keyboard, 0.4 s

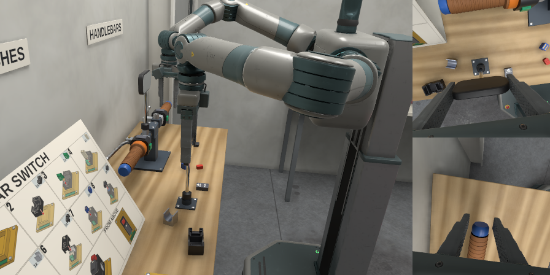R -132 437 1376, 0 100 0, 100 0 -9, 46. L -23 383 826, 0 100 0, 9 0 100, 99. Base. Camera 553, 2 39 92, 100 -6 0

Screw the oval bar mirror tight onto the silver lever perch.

R> d6 r40 w7 z8 L> a1 r22 w2 x10
